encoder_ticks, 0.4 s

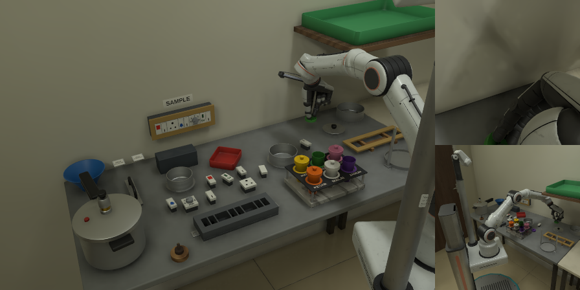R joints -21 48 62 -53 59 55, 830 205 66, 1 1 -100, 86 -51 0, 3, tips 22 52 176, 33 74 177, 9 79 177, -14 58 83, -30 58 75. Torso joints 424. Base. Camera -692 509 842, 85 6 -52, 4 -100 -6
1805,2594,2754,1447,2724,2674,3,22,52,176,33,74,177,9,79,177,-14,58,83,-30,58,75,424,0,0,2048

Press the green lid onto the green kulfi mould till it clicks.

1756,2407,3011,1411,2696,2782,0,22,61,174,32,71,176,9,74,175,-15,60,80,-30,59,73,424,0,0,2048
